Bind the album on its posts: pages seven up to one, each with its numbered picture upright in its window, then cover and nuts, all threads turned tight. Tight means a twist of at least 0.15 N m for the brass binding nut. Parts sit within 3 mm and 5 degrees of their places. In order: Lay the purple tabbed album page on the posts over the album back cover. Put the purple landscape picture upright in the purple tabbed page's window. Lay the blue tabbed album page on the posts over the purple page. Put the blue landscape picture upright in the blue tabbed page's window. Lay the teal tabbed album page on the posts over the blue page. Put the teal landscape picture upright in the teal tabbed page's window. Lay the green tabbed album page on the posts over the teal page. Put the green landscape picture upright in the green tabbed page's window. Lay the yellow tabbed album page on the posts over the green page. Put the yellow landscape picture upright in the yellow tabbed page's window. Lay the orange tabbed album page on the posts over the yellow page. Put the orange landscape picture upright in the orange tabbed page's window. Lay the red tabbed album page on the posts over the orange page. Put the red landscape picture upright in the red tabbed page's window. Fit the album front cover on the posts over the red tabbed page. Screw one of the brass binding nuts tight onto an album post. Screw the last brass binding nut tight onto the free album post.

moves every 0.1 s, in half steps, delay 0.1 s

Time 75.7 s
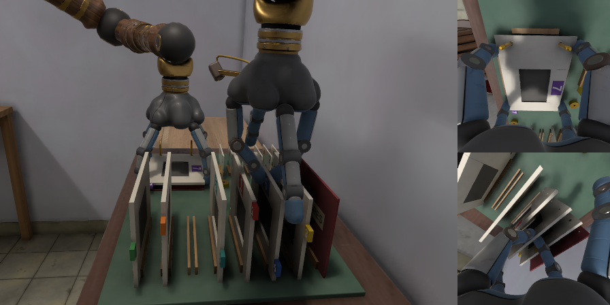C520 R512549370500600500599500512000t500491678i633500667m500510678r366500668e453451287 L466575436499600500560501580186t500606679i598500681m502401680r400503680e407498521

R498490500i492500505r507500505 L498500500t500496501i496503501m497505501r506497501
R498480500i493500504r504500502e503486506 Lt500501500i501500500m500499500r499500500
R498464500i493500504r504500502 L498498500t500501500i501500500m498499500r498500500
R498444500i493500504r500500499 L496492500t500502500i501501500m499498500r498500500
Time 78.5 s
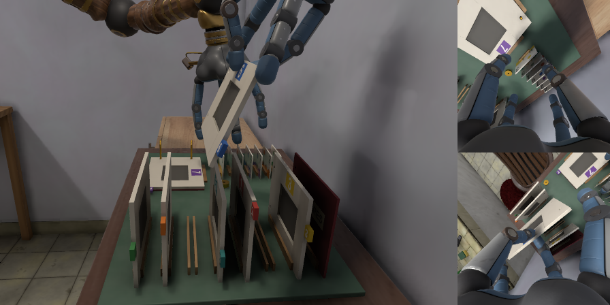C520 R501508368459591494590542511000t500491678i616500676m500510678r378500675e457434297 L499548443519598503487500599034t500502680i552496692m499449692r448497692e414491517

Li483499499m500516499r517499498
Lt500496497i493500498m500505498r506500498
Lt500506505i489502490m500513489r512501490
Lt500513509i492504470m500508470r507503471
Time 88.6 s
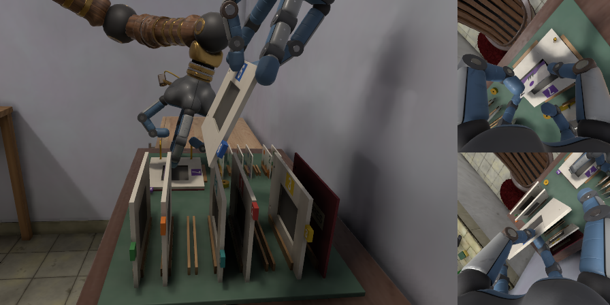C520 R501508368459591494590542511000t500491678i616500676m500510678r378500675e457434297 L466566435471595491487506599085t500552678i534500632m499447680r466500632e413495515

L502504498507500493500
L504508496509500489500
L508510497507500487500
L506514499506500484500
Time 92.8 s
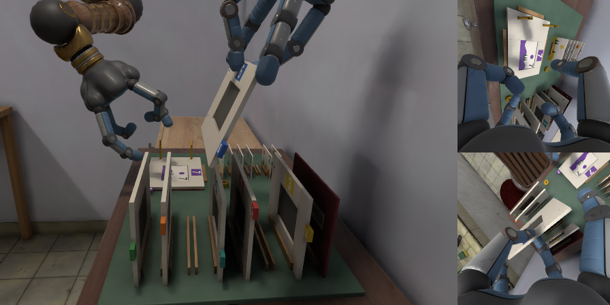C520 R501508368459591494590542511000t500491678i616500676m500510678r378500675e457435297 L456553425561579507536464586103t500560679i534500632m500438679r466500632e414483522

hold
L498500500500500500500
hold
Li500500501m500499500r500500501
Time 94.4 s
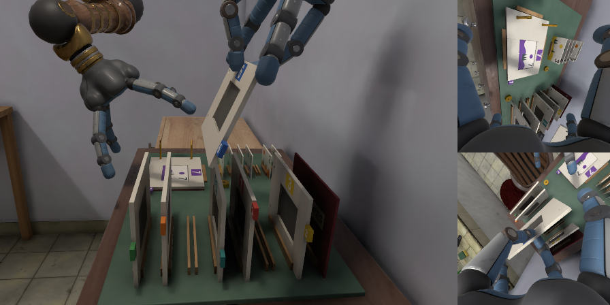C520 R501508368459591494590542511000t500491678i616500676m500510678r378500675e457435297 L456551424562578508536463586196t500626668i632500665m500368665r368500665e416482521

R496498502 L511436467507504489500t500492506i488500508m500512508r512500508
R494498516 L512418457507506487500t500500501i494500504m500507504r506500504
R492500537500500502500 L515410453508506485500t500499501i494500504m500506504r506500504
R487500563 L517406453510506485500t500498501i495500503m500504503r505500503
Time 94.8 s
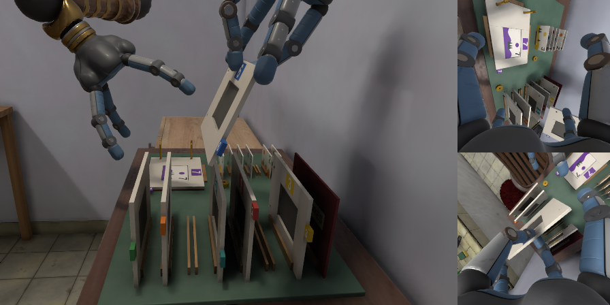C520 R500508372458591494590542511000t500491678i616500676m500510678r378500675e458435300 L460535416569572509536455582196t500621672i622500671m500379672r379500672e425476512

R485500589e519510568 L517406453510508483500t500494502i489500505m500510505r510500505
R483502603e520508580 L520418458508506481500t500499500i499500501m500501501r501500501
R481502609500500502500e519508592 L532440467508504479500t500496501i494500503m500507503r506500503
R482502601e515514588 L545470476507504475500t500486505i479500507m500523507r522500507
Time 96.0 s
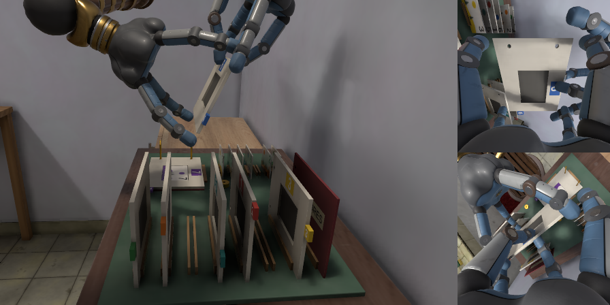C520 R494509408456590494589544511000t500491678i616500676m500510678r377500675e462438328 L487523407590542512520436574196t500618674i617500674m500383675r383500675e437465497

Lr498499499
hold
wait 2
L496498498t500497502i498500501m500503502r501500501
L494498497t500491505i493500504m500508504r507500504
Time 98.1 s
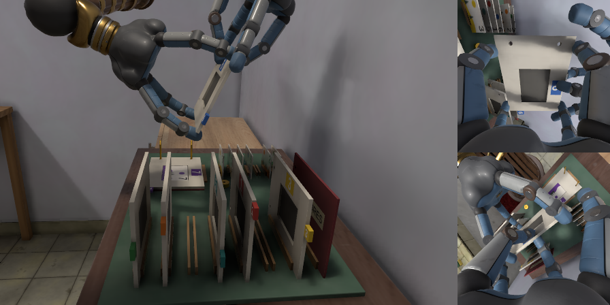C520 R494509408456590495589544511000t500491678i616500676m500510678r376500674e462438328 L487523406590543512521436574185t500605680i598499680m503401680r400502680e437465497

Rt500499500r501500500 Li480506503m492523503
Rt500498499m500501499
Rm500501499r502500502
Rt500498500i505500498r499500500 Li480507503m491522503
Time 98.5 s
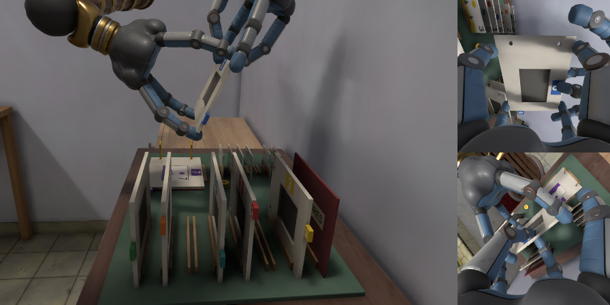C520 R494509408456590494589544511005t500488678i616500676m501513678r378500675e462438328 L487523406590542512520436574185t500605680i598499680m502402680r400503680e437465497

Rm499501500
Rr497500499
R498494500i502500499m499500500r496500498
R500490500 Li480508503m490522503r524494504
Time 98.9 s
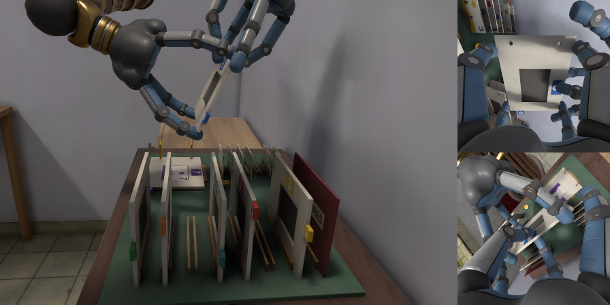C520 R494509408456590494589544511007t500487678i621500675m500514678r375500674e462438328 L487523407590543512520436574185t500606680i598500680m502402680r400503679e437465497

R506482497
R511474489500500496500 L496502500
R515478467501500490500i505500497m500499500r496500498 L492508503500502504500i481509503m490521503r525493504
R516488443502500484500i514500491m500500501r489500492 L485514509499502508500
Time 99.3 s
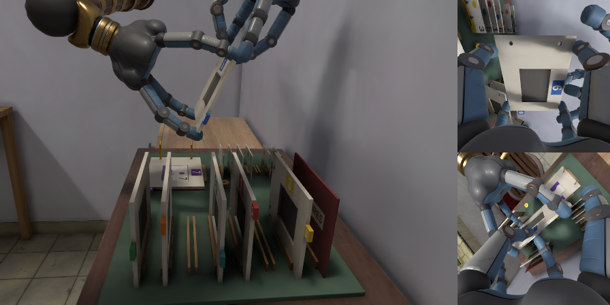C520 R498505405459591495591541511007t500487678i622500674m500514678r372500672e462435325 L486524407589544511522437574185t500606680i598500680m501402680r400503680e436465497

R516504419502500478500t500499500i516500490r487500490e487482416 L478520522498500520500
R514514403503500474500i514500491e480482399 L472524537497500534500i481510503m489521503
R515520397503500472500i510500493e473488393 L469524551495500546500
R514520401503500472500i508500494e467492394 L466524559495500552500
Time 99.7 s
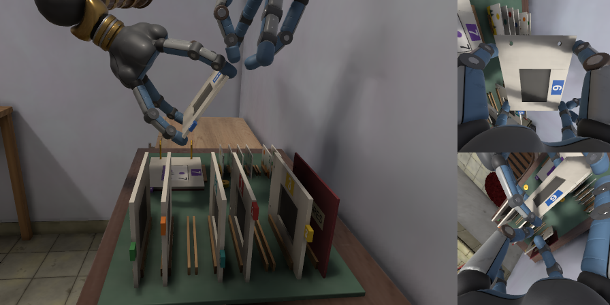C520 R503508385477597497597523512008t500486678i640500663m500514679r364500666e458430302 L481530414577563510536445576185t500606679i598500680m501402680r400503680e430464509

R512522403503500474500e464496402 L465526563494500554500t500487503i481511502r526492503
R510526406503500474500i503500497r495500496e461498410 L468530559494500554500
R496538425502500478500 L473540549494500554500
R479550448502500484500i501500499r495500496 L476552538494500554500i482511502m488520502
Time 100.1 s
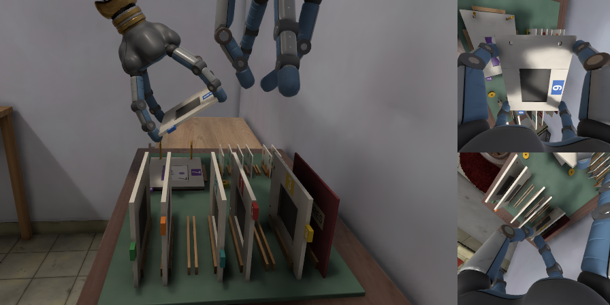C520 R505515366496600499599504513008t500486678i645500659m500514679r360500663e449430281 L472539426546589506553467578185t500606679i598501680m501402680r400503679e421462523

R462566476501500492500r495500496 L481564526494500554500
R450574499r495500495e495534485 L486572517495500552500
R451576511 L491570511495500544500
R460568516r496500496 L491560507497500534500
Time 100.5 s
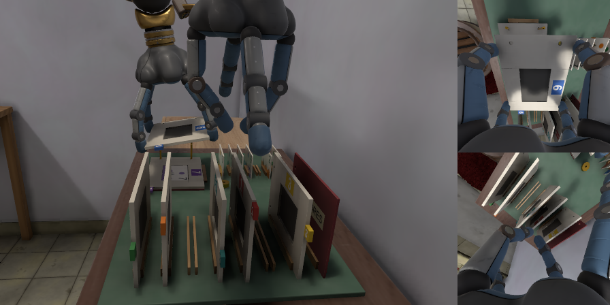C520 R497531363500600500599500513008t500486678i646500658m500514679r358500661e446436275 L468554430510600501561493579185t500606679i598501680m501402680r400504679e419468523

R474554517r497500497 L493540505498500520500m487519502e506520484
R484542516r497500497 L494524503499500508500e505506490
R493526513 L496510502e503504494
R495514508r497500497 Le503506494
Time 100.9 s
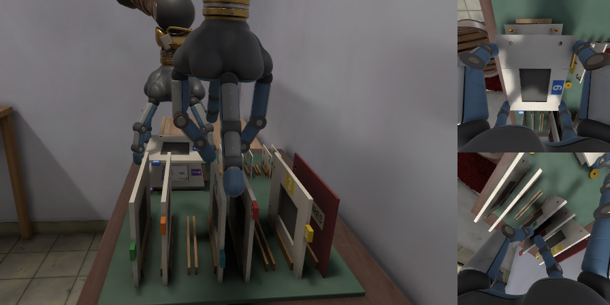C520 R493541367500600500599500513008t500486678i646500658m500514679r360500663e448442277 L467561431500600500562500579185t500606679i598501680m501402680r400504679e420471522

R498504504r497500497
Rr494500494
Rr493500494
hold
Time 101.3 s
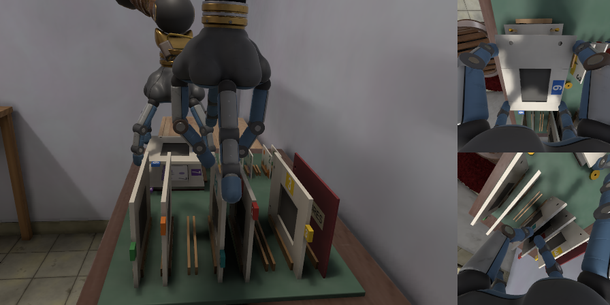C520 R493542367500600500599500513008t500486678i646500658m500514679r360500662e448443277 L467561431500600500562500579185t500606679i598501680m501402680r400504679e420471522

Rr496500497
Rr497500497
hold
R498504502 L497498506
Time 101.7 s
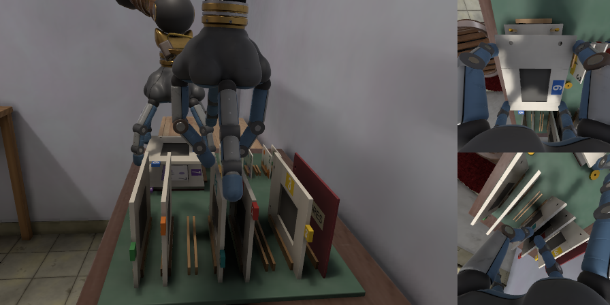C520 R493542367500600500599500513008t500486678i646500658m500514679r355500658e448443277 L467561431500600500562500579185t500606679i598501680m501402680r400504679e420471522

R498510502 L495500510500498500500
R496518504 L494502516
R496522504500502498500 L494504519502498500500
R498520502 L494506516
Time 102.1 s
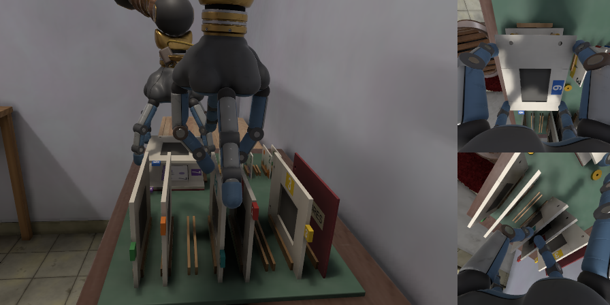C520 R493546368500600500599500512008t500486678i646500658m500514679r354500657e449446278 L466562434500600501561500580185t500606679i598501680m501402680r400504679e418471524

R498516500 L495508510t500486503i483511502r527491503
R498510500e505502509 L498510504
R498504500e503502506 L498512502
Re503506506 L498514500
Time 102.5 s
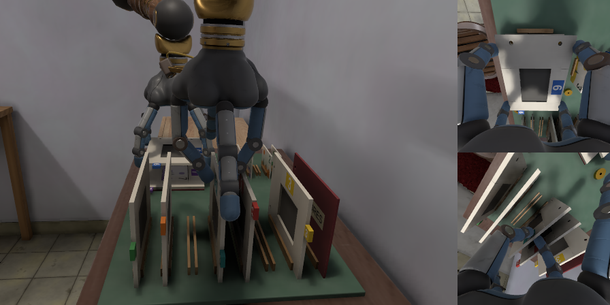C520 R493548368500600500599500512008t500486678i646500658m500514679r354500657e449446278 L466564435500600501560500580185t500606679i599501680m501402680r400504679e417472524

L498514500
L498512500
L498506500
hold
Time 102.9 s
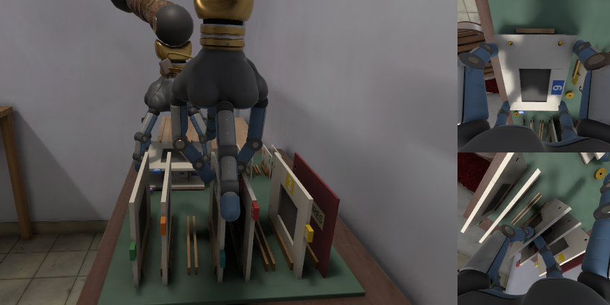C520 R493548368500600500599500512008t500486678i646500658m500514679r354500657e449447278 L466567435500600502560499580185t500606679i599501680m501402680r400504679e417473523

hold
hold
hold
L498498502
L498494502
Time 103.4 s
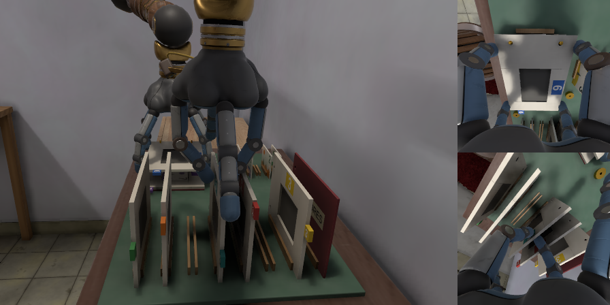C520 R493548368500600500599500512008t500486678i646500658m500514679r354500657e449447278 L466567435500600502560498580185t500606679i599501680m501402680r400504679e417473523

L498494502
L498494502
hold
hold
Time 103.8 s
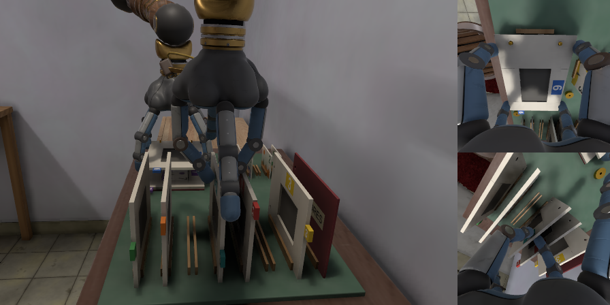C520 R493548368500600500599500512008t500486678i646500658m500514679r354500657e449447278 L466566436500600501560499580185t500606679i599501680m501402680r400504679e417473524

hold
L498496500
hold
L498498500500500502500
L498504500
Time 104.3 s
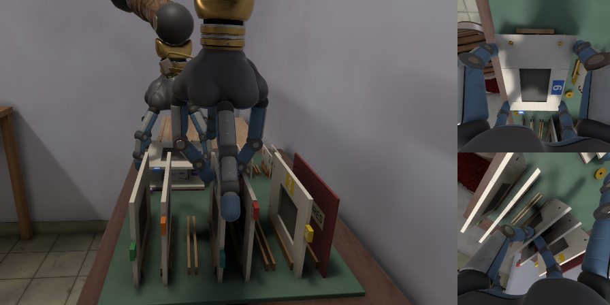C520 R493548368500600500599500512008t500486678i646500658m500514679r354500657e449447278 L466566436499600501560500580185t500606679i599501680m501402680r400504679e417473524

L498506500
L496506500
Lt500485504r527490504
hold
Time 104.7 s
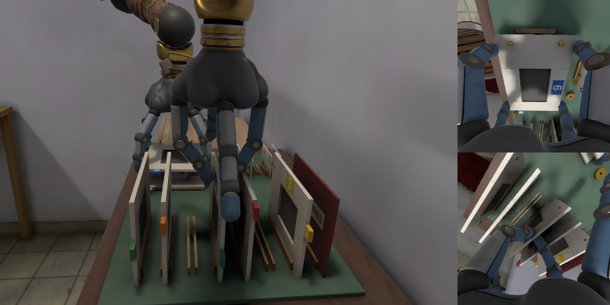C520 R493548368500600500599500512008t500486678i646500658m500514679r354500657e449447278 L466567436499600501560500580185t500606679i599501680m501402680r400503680e417474524

hold
Rt500504501m500495500 L498506500
L498516500
Rt500505500m500494499 L498526500
Rt500504497m500493496r501500501 L498530500
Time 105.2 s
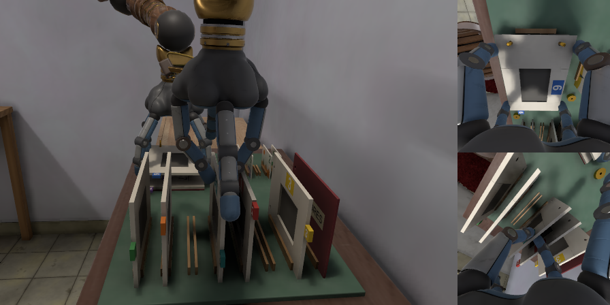C520 R493548368500600500599500512003t500489680i646500658m500511680r354500657e449447278 L466571436499600501560500580185t500606679i599501680m501402680r400503680e416476523

Rt500512492i495500504m500481488r506500505 L498526500
Rt500519487i493500506m500471479r507500506 L498514500
Rt500522485i492500506m500469477r508500506 L498504500
Ri492500506r508500506
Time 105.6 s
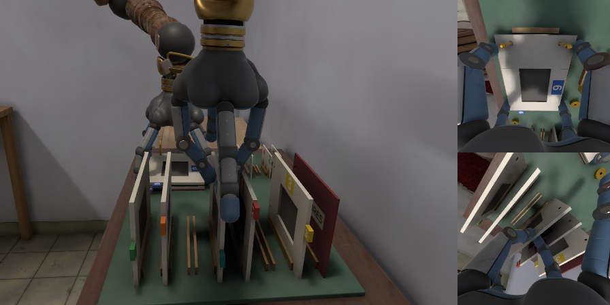C520 R493549368500600500599500512000t500490678i640500663m500509679r360500663e449447278 L466575435499600501560500580185t500606679i599501680m501402680r400503680e416478522

Ri492500506r508500506
Ri492500505r508500505
Ri492500505r508500505
R498494500i492500505r508500505 Lt500492503i491504502m496511502r515496503
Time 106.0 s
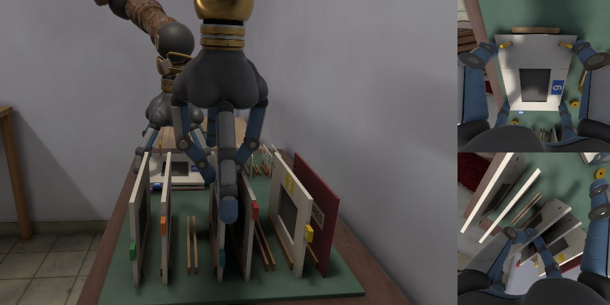C520 R493548368500600500599500512000t500490678i630500670m500509679r370500670e449447278 L466575435499600501560500580185t500606679i599501680m501402680r400503680e416478522

R498488500i492500505r508500505 L498500500t500499500i499501500m499501500r501500500
R496476500i491500505r509500505 Lt500501500i501500500m500499500r499500500
R496456500i492500504r508500504 L498498502t500501500i501501500m499498500r498500500
R498436500e498464498 L498486502t500502500i502501500m499498500r498499500
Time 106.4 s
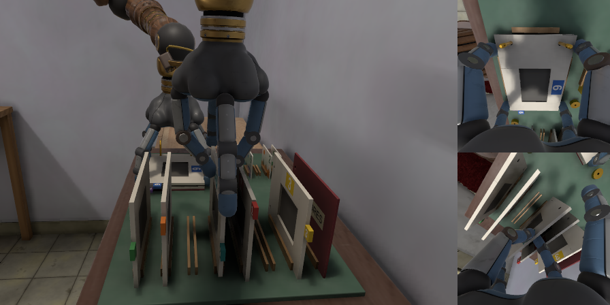C520 R493543367501600500599500512000t500490678i620500675m500509679r380500675e448444277 L466575436499600501560500580189t500608679i601500680m502400680r398504679e416479522

R498418502t500521486i496500502r504500502e498454500 L496468500t500502500i502501501m499498501r498499501
R498406502e498450502 L498448500t500506498i510501499m498490499r491498499e510468505
R498400502e496450502 L502428500500496498500t500510495i515500495m499485495r487497495
R500404500500500504500e497454506 L514424503498488496500t500508496i512499495m499487495r489497495
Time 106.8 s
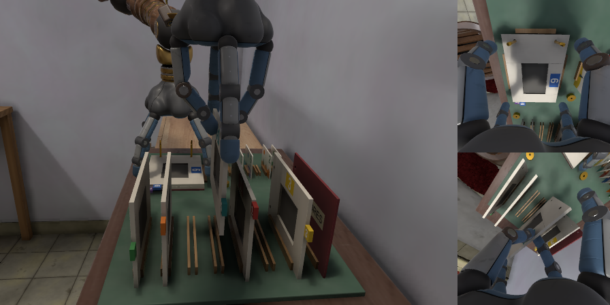C520 R493524368501600500599499512000t500490678i616500677m500509679r384500677e447432276 L467564436500600501559500580196t500615677i610501678m501390678r389502678e417472524

R504416500499500510500e504466517 L531440507498478496500t500504497i507499496
R512434501498500520500e517482534 L549458511497466492500t500500499
R526460501497500534500 L561472514497458490500t500499500
R532480503496498542500 L567480517497454488500m500499499
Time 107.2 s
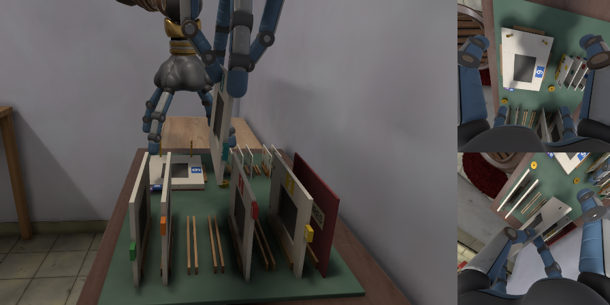C520 R496509367486599498598514512000t500490678i616500677m500509679r384500677e449427281 L477554438506600500538498592196t500619674i617500675m500383675r383500674e417469525

R532492503493498544500 L569480517495452487500
R524496502494500536500 L565478515495452487500
R512496501498500524500 L561478514497454486500e512502485
R502496500499500512500 L551480509497460488500e514500483
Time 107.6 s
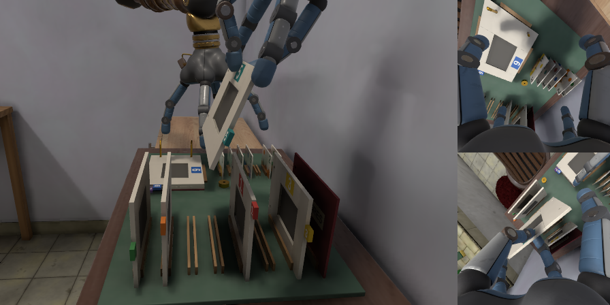C520 R501508368460591495591541512000t500490678i616500677m500509679r384500677e456434296 L493550442514599501502499600196t500618674i617500675m500382674r383500674e418470524

R496496498498500504500 L538484506499472490500
L522490504499484494500
L508496503
L500500502500498498500
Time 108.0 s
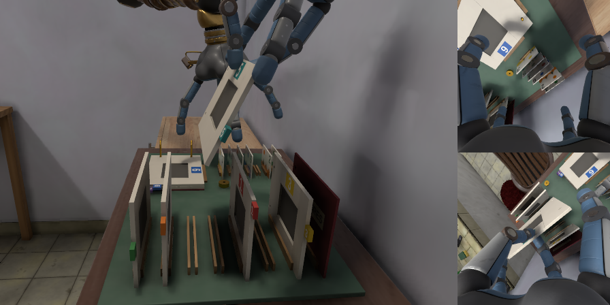C520 R501507368458591495590542511000t500490678i616500677m500509679r384500677e457434297 L498548443518598502487501599196t500618674i617500675m500382674r383500674e419470522

L498500500
hold
Lt500494503i497500502m500503502r502500502
Lt500462514i483499509m500516508r517499509
R498498500 Lt500423515i455497515m499553516r554497516
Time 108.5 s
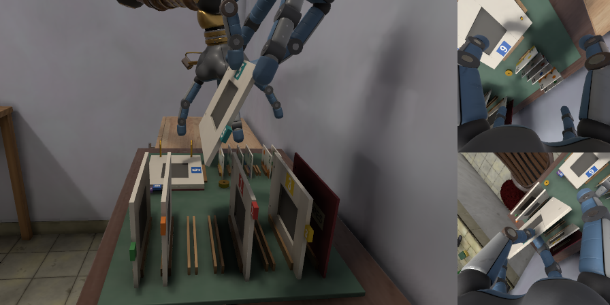C520 R501507368458591494590542511000t500490678i616500677m500509679r384500677e457434297 L499548443519598502487500599196t500614677i616500676m500384675r384500675e419470522

Lt500395499i430495513m499578513r578497512
Lt500396474i438496507m499567507r566497506
Li460497501m499539500r542499499
Lt500470482i484499499m500515499r516499499
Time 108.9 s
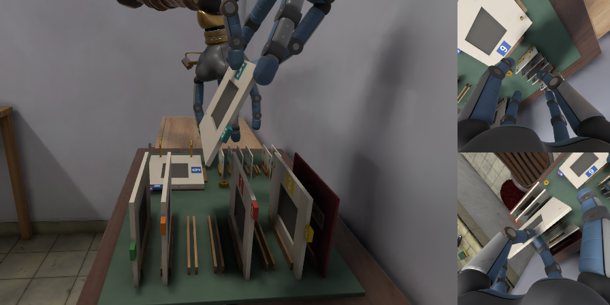C520 R501507368458591494590542511000t500490678i616500677m500509679r384500677e457434297 L499548443519598502487500599015t500491674i548495691m499457691r458497691e419470522

Lt500491493i489500498m500501499r501500499
Lt500503502i487502491m500504493r503501493
Lt500510507i489504473m501507474r505502474
Lt500515511i499504453m501504453r504503453
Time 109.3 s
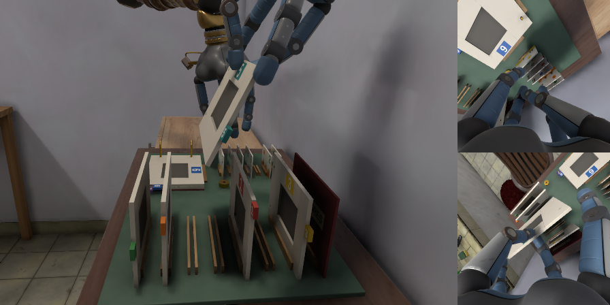C520 R501507368458591494590542511000t500490678i616500677m500509679r384500677e457434297 L499548443519598502487500599000t500477665i528496685m499469686r471497685e419470522

Lt500519512i508503457m501495452r494502453
Lm501501462r489501471
Li505501487m500495489
Lt500504502i504500494m500497496r495500496
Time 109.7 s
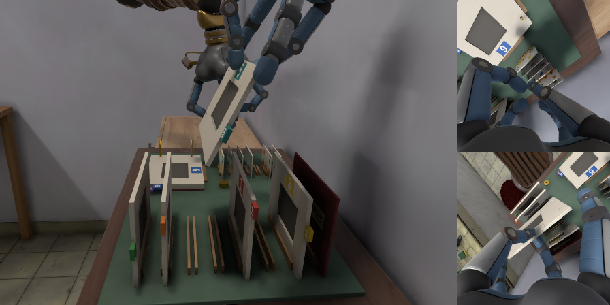C520 R501507368458591494590542511000t500490678i616500677m500509679r384500677e457434297 L499548443519598502487500599010t500497677i531500637m500468635r469500635e419470522

hold
Lt500510504m500505502
Lt500510504i501500500m500505502
Lt500510504
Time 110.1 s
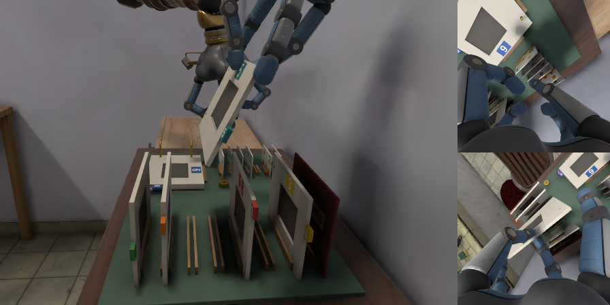C520 R501507368458591494590542511000t500490678i616500677m500509679r384500677e457434297 L499548443519598502487500599017t500504680i534500632m500468635r466500632e419470522

Lt500510503m500501503
Lt500510503
Lt500510503m500500504
Lt500510502m500500504
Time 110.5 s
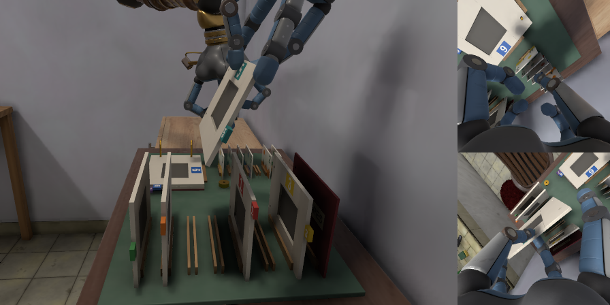C520 R501507368458591494590542511000t500490678i616500677m500509679r384500677e457434297 L499548443519598502487500599028t500517685i534500632m500470638r465500632e419470522

Lt500510502m500499504
Lt500510502m500499504
Lt500510501m500499504
Lt500511501m500499504
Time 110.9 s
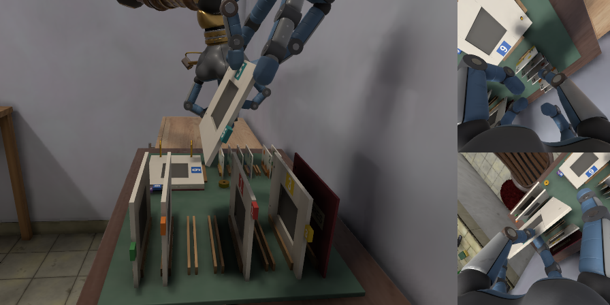C520 R501507368458591494590542511000t500490678i616500677m500509679r384500677e457434297 L499548443519598502487500599041t500530688i534500632m500469643r465500632e419470522

Lt500511501m500499504
Lt500510501m500498504
L504502500t500515500m500497505
L516508502t500515499m500497505
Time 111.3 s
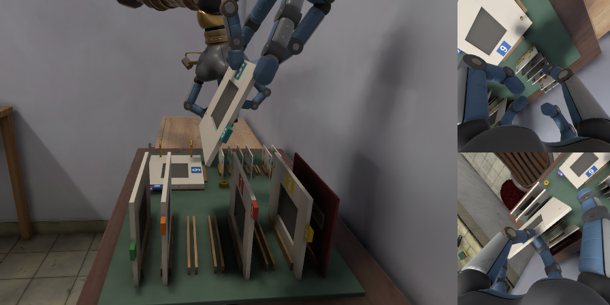C520 R501507368458591494590542511000t500490678i616500677m500509679r384500677e457434297 L499548443519598502487500599056t500543689i534500632m500468649r465500632e419470522

L530516503t500515499m500497505
L546526505t500515498m500497505
L548534505t500514497m500497505
L534534503t500514497m500497505e517512472
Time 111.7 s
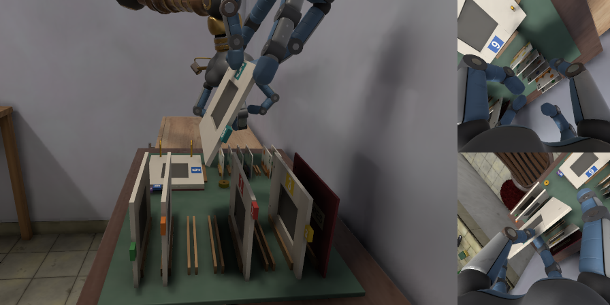C520 R501507368458591494590542511000t500490678i616500677m500509679r384500677e457434297 L507553444518598502487500599080t500563687i534500632m500464655r465500632e422473517

L518528502t500507497m500497505
L506518501t500500498m500497505
L498510500t500496498m500497505
Lt500494498m500496504
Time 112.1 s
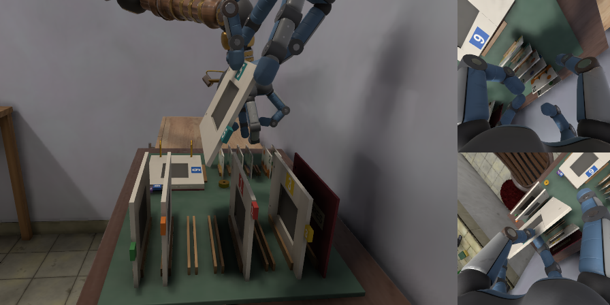C520 R501508368458591494590542511000t500490678i616500677m500509679r384500677e457434297 L511559445519598502487500599092t500571683i534500632m500460662r465500632e423475515

Lt500494498m500496504
Lt500492497m500496504
Lt500494497m500496504
L498498500t500496498m500496504
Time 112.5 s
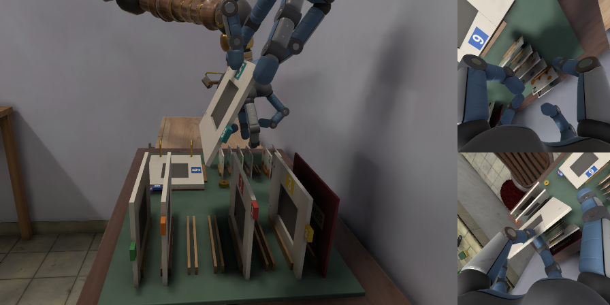C520 R501507368458591494590542511000t500490678i616500677m500509679r384500677e457434297 L511559445519598502487500599088t500562680i534500632m500455667r465500632e423475516

Lm500495504
Lm500498501
L498500500m500498501
L498502500m500499501
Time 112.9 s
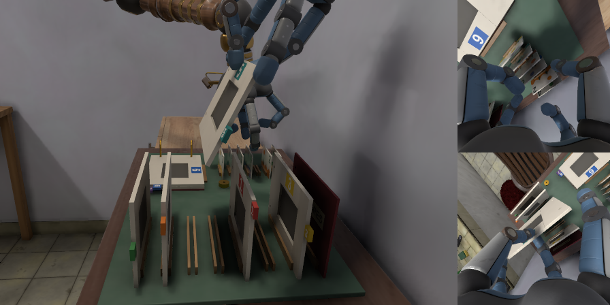C520 R501507368458591494590542511000t500490678i616500677m500509679r384500677e457434297 L511560445519598502487500599090t500560679i534500632m500450671r465500632e423475515

L498502500
L496504500m500499501
L496504500m500499501
L498504500m500499501
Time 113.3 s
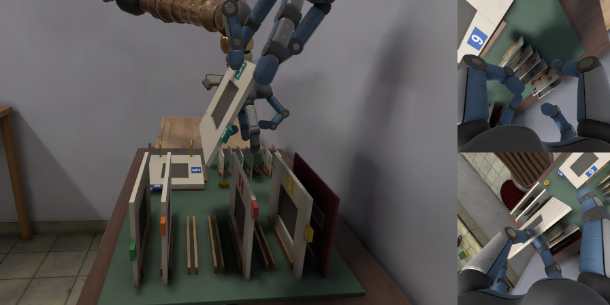C520 R501508368458591494590542511000t500490678i616500677m500509679r384500677e457434297 L511561445519598502487500599092t500560679i534500632m500449672r465500632e423476515

L498504500m500499501
L498506500m500499501
L498508500m500499501
L498512500m500498501
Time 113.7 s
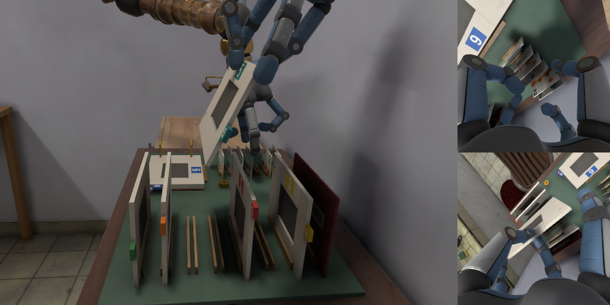C520 R501507368458591494590542511000t500490678i616500677m500509679r384500677e457434297 L511562445519598502487500599093t500560679i534500632m500447673r465500632e423476515

L498518502
L496518502m500498501
L496514500
L498508500m500499501
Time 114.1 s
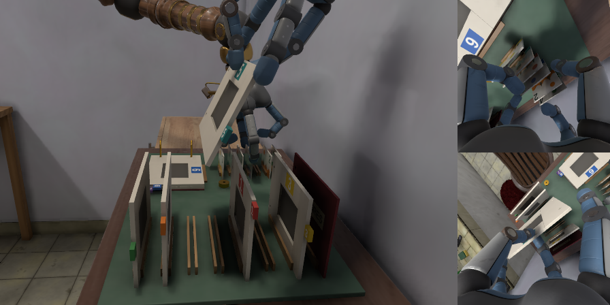C520 R501507368458591494590542511000t500490678i616500677m500509679r384500677e457434297 L511567445519598502487500599095t500560679i534500632m500445674r465500632e423479514

Lm500499501
Lm500499501
Lm500498501
hold
Lt500494500m500502501
hold
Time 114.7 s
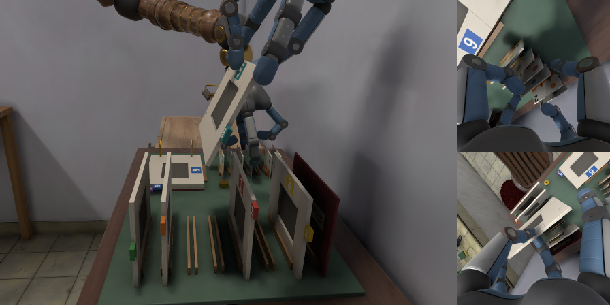C520 R501507368458591494590542511000t500490678i616500677m500509679r384500677e457434297 L511567445519598502487500599096t500558679i534500632m500443676r465500632e422479514

Lt500494500m500502501
Lm500502501
Lm500502501
Lm500502501
